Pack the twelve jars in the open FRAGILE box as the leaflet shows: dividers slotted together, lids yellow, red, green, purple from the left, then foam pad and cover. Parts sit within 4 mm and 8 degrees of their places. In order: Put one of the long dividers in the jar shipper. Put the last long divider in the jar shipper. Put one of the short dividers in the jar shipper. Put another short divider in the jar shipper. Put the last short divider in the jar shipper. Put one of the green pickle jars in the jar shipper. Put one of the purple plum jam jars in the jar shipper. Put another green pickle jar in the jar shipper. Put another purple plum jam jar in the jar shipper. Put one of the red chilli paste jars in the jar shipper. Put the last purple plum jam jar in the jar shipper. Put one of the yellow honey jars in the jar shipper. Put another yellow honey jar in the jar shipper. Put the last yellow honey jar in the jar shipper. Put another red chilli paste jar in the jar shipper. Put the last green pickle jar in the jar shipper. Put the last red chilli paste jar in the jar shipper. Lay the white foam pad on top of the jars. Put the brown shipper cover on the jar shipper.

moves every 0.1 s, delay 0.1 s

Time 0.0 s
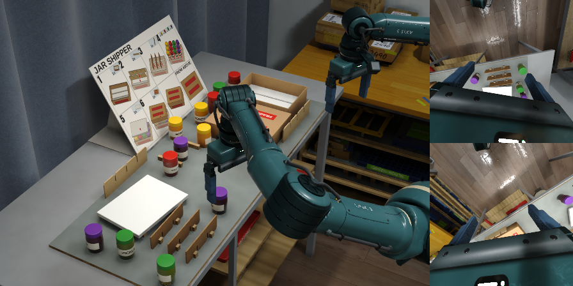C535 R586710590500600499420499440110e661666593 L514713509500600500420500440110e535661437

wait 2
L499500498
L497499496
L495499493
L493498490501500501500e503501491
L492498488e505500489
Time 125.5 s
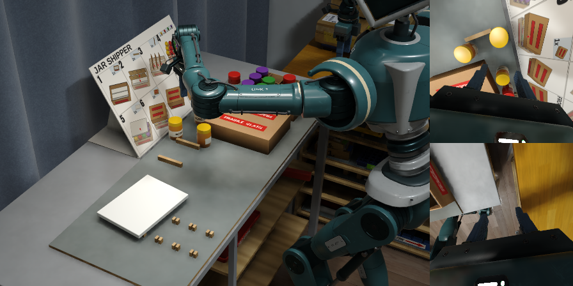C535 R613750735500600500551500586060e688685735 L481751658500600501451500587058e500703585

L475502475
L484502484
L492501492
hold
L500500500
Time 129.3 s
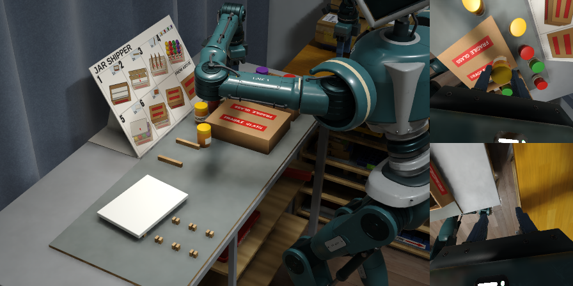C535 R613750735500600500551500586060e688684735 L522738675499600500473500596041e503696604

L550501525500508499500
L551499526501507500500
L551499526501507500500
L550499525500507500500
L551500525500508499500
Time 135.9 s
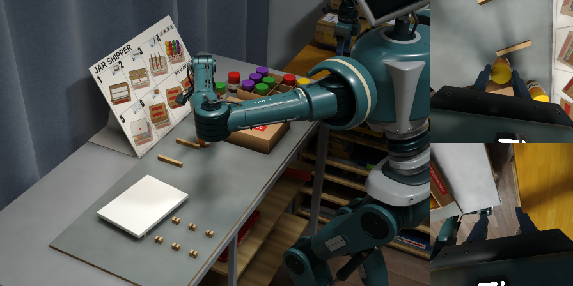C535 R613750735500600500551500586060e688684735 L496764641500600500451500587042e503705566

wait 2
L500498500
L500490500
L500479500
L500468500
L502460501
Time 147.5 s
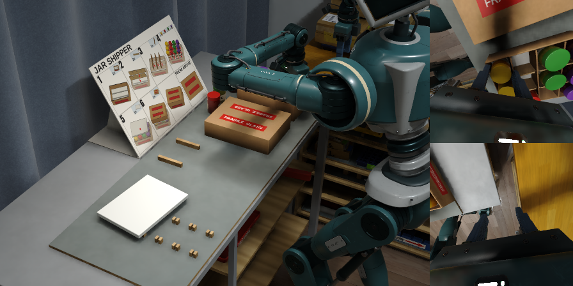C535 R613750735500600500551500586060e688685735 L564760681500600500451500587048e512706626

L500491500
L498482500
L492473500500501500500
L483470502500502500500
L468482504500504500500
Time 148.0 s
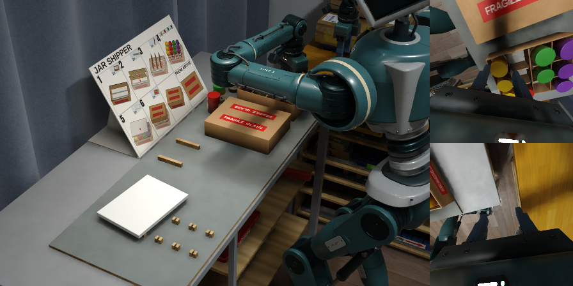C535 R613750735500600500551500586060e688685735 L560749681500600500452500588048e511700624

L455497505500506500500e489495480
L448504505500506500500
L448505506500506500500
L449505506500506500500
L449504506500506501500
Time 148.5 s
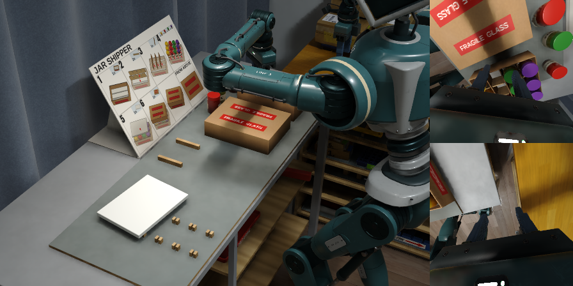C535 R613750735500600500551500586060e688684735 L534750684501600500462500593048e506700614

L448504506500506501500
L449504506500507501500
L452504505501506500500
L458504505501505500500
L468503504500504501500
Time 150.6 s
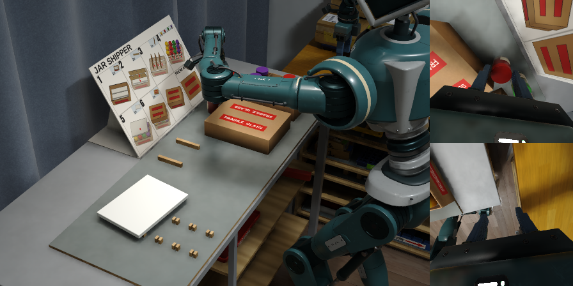C535 R613750735500600500551500586060e688684735 L503764688500600500475500597048e505706612

hold
hold
hold
L500498500
L500490500
L500479501
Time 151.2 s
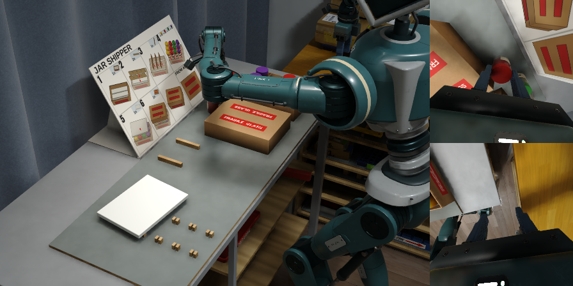C535 R613750735500600500551500586060e688684735 L503762688500600500475500597041e505706612

L501467500
L504460500500501500500
Re500501500 L512457500500502500500e500478501
L523462500500503500500e501480501
L537473499500505500500e502486504
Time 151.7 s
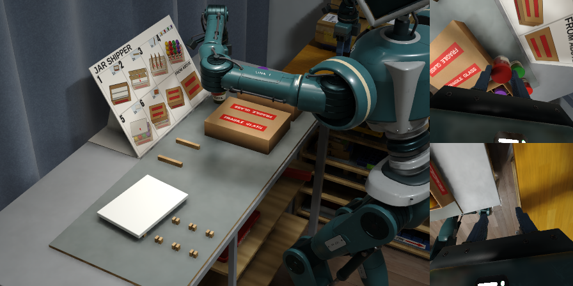C535 R613750735500600500551500586060e688684735 L508743688500600501478499597041e505696613

L547486499499507500500
L552495499499508500500
L554498500500509499500
L555500499500509499500
L553501499500508500500
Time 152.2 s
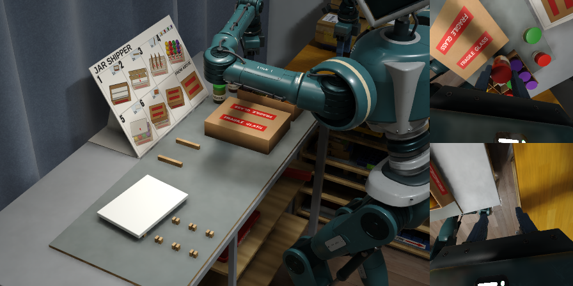C535 R613750735500600500551500586060e688685735 L536739687500600500493500600041e508695618

L548507499500507500500
L540513500500506499500e509503516
L524517500
L509517500
L501511500
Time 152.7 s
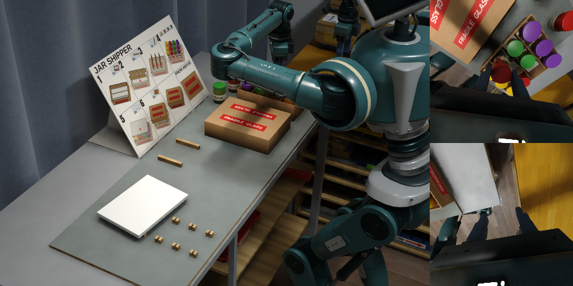C535 R613750735500600500551500586060e688685735 L553746687500600500501500600041e511698625

hold
hold
hold
L499504500
L499510500500500501500
L500514500
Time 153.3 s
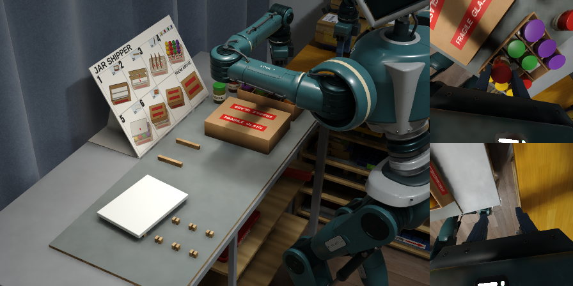C535 R613750735500600500551500586060e688685735 L553748687500600500501500600041e511699625

L500516500
L500519500
L500521500
L500517500
L500512500500500500510
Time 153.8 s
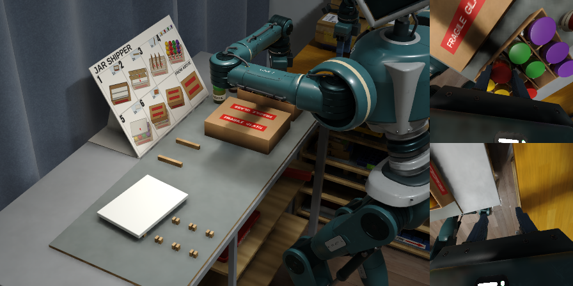C535 R613750735500600500551500586060e688685735 L553758687500600500501500600041e511704625

L500506500500500500507
hold
hold
L500498500
L500491500
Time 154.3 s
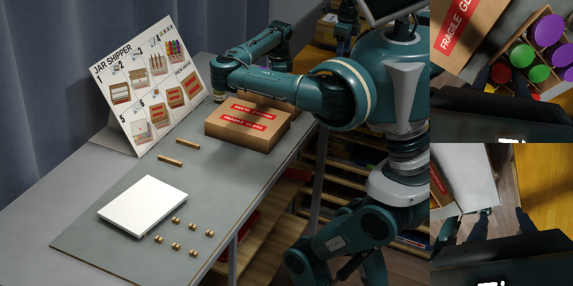C535 R613750735500600500551500586060e688685735 L553760687499600500501500600048e511705625

L499481500
L495470501499499500500
L489464504500498500503e500479500
L474476509500496500500e497486495
L459492514500494500506e497494495
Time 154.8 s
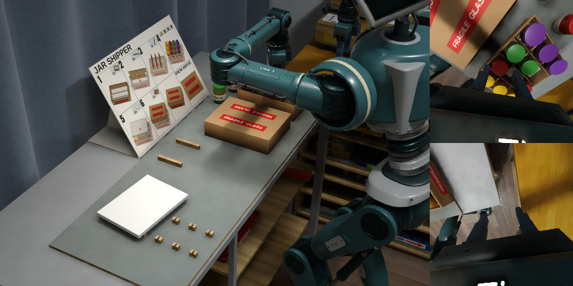C535 R613750735500600500551500586060e688684735 L549747689499600500499500600051e511698624

L451504516500492499500
L451508516500492500503
L452509516500492500500
L452510517500492500500
L455509516501493500500
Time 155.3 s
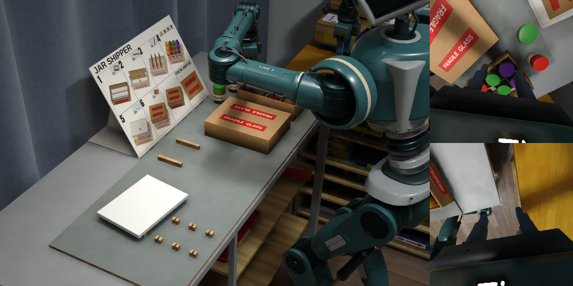C535 R613750735500600500551500586060e688684735 L524749697501600500484500599057e511700624

L460508514501494501503
L470506511500495501500
L481504507500497501500
L491502504
hold
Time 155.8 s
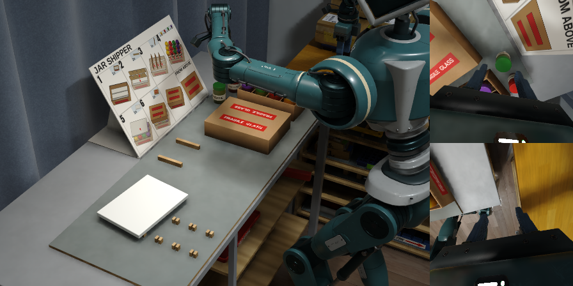C535 R613750735500600500551500586060e688684735 L507752703500600500475500597060e513701628

L500500500
hold
L500501500
L501508501
L502515502
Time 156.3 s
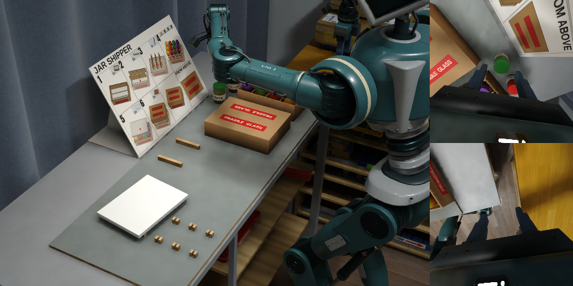C535 R613750735500600500551500586060e688684735 L507753703500600500476500597060e513701628

L502520502
L501520501e501508502
L501519500e500505500
L501514501
L500507501
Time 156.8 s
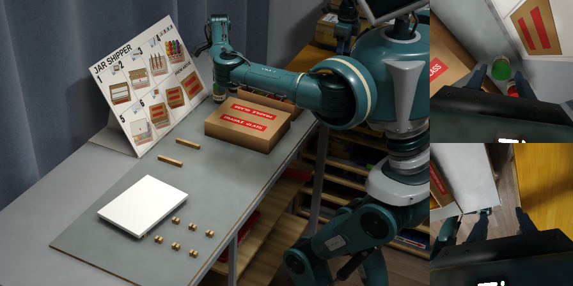C535 R613750735500600500551500586060e688685735 L507763703500600500476500597060e514705629

L500502500
hold
L500500500500499500477
hold
hold
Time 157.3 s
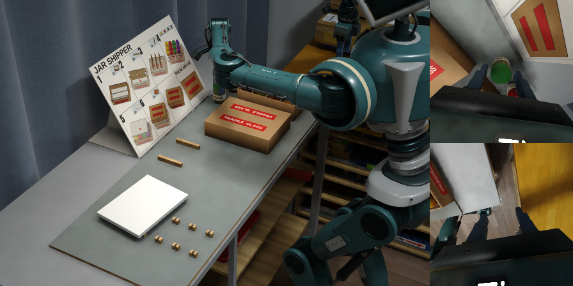C535 R613750735500600500551500586060e688685735 L507764704500600500475500597049e514705629

hold
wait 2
L500498500
L500490500
L500479500
L501467500
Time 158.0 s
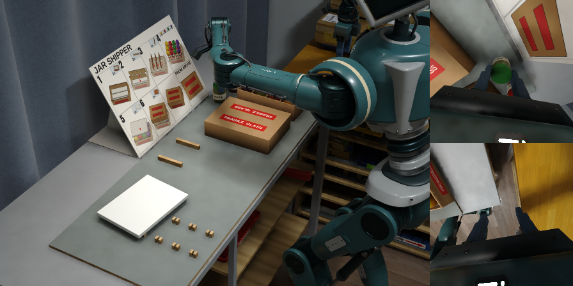C535 R613750735500600500551500586060e688685735 L507761704500600500475500597041e514704629

L503460500
L511458503
L522462505
L535473509
L545485511e511490514
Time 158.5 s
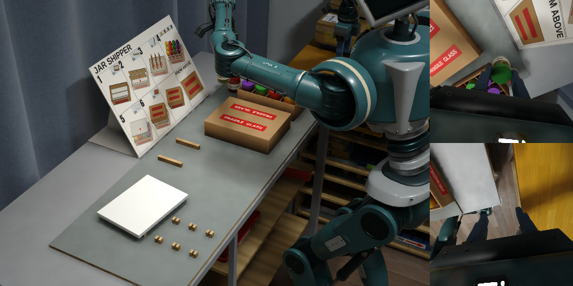C535 R613750735500600500551500586060e688685735 L514741705500600500475499597041e516695631

L550494513e513495515
L551498513500501499500e515498517
L553500513e518499519
L552501513e520500520
L547507511e519502518
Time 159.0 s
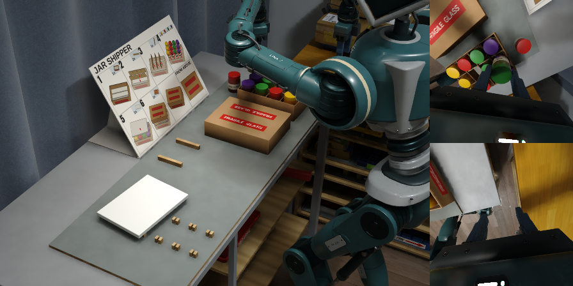C535 R613750735500600500551500586060e688684735 L541739712500600500475500597041e525693641

L538513509
L522517505
L508517503
L501511501
hold
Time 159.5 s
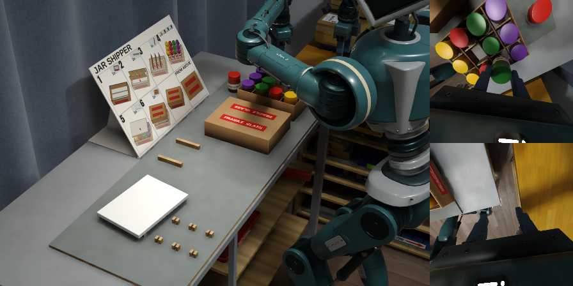C535 R613750735500600500551500586060e688684735 L555746716500600500475500597041e529697645

hold
hold
L499504500
L498509500500500501500
L499513500
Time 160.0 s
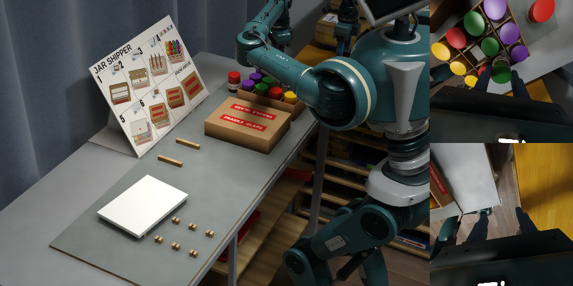C535 R613750735500600500551500586060e688684735 L555749716500600500476500597041e529698645

L500516501
L500520500
L500521500
L500517500
L500512500500500500510
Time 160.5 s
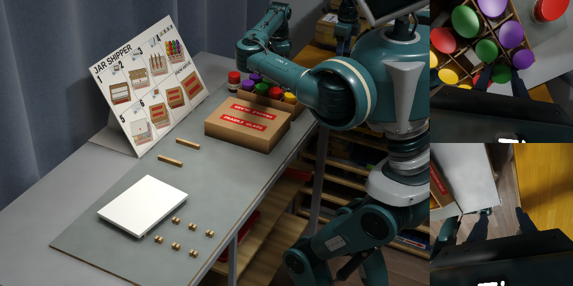C535 R613750735500600500551500586060e688684735 L555759716499600500476500597041e529703645

L500506500500500500506
hold
hold
L500499500
L500492500
L499483500
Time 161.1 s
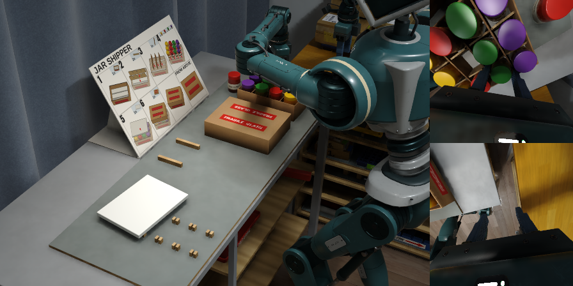C535 R613750735500600500551500586060e688684735 L555759716499600500476500597047e529704645

L494474501
L487470502500500500505e498482498
L472481504e496487496
Re500500500 L459497506500500500508e497496497
L452506507e497503498
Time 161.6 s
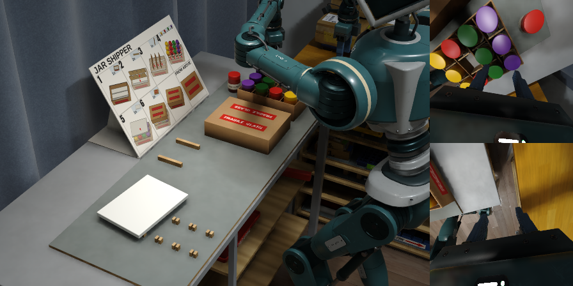C535 R613750735500600500551500586060e688685735 L543749717499600500475500597056e528698644

L453506508e501500501
L457507507500500500500
L462505506500500500504
L471504504
L482502503
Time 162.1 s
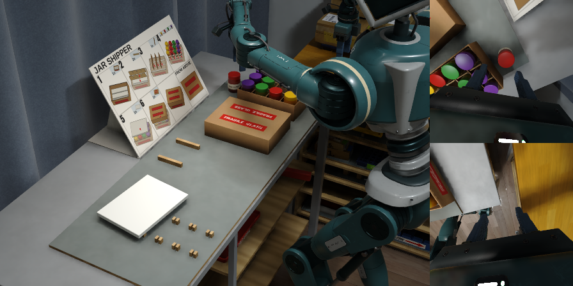C535 R613750735500600500551500586060e688685735 L522752721500600500475500597060e530699646

L491501502
hold
hold
hold
L501508501
L502516502
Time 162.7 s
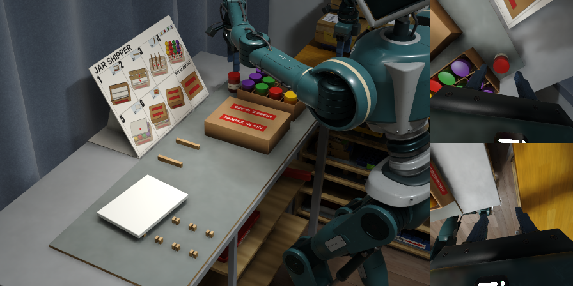C535 R613750735500600500551500586060e688685735 L519752721500600500475500597060e532700647

L502520501
L501520501
L500518500
L500514500
L500508500
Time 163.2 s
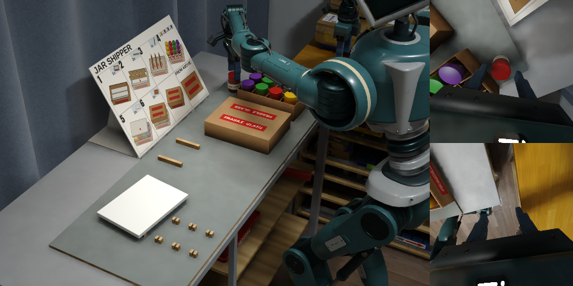C535 R613750735500600500551500586060e688685735 L520762722500600500476500597060e532705648

hold
hold
L500500500500500500476
hold
hold
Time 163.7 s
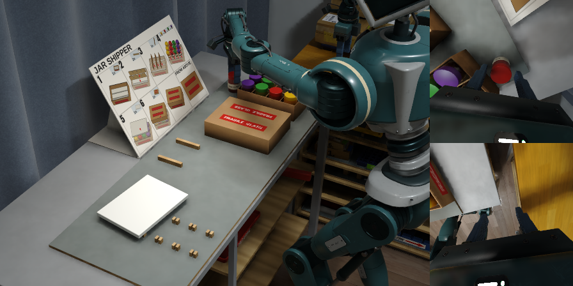C535 R613750735500600500551500586060e688685735 L520764722500600500476500597050e533705648

hold
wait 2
L500498500
L500490500
L500480500
L501470500
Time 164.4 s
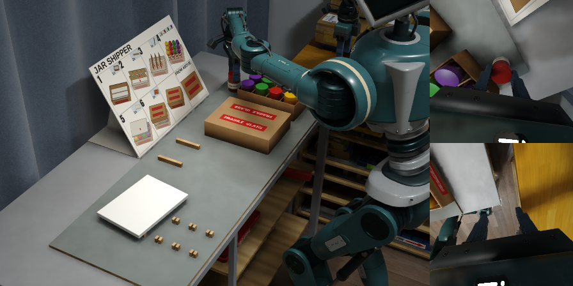C535 R613750735500600500551500586060e688685735 L520761722500600500476500597041e532703647

L502462499
L508459495e492477492
L516462490
L527472483
L536482478
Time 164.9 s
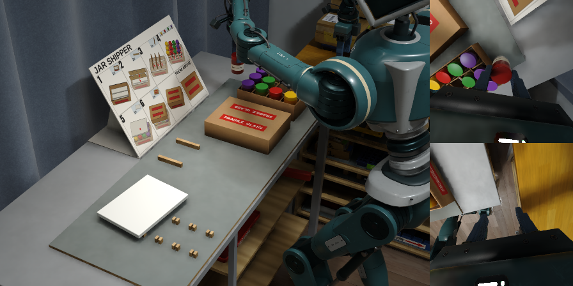C535 R613750735500600500551500586060e688684735 L525742719499600500475500597041e527694643

L542491475
L544497473e486499486
L545500473e490499489
L544502474e493502492
L540508477e497505497
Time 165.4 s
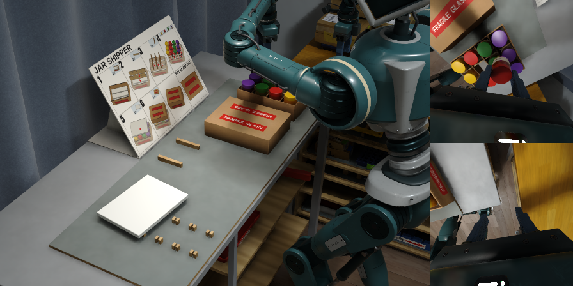C535 R613750735500600500551500586060e688684735 L548739705499600500475499597041e519693636

L531514482e498506498
L519518490e498510498
L507517496
L502511499
hold
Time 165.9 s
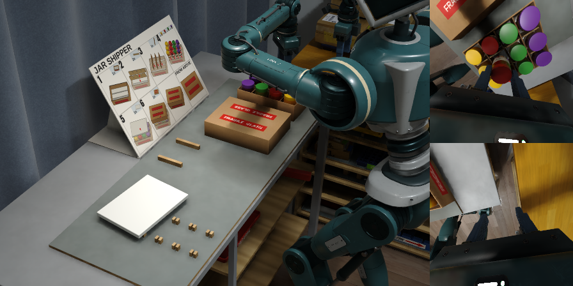C535 R613750735500600500551500586060e688685735 L559746698500600500475500597041e519697635

hold
L499504501
L499510501
L499514500
L500516500
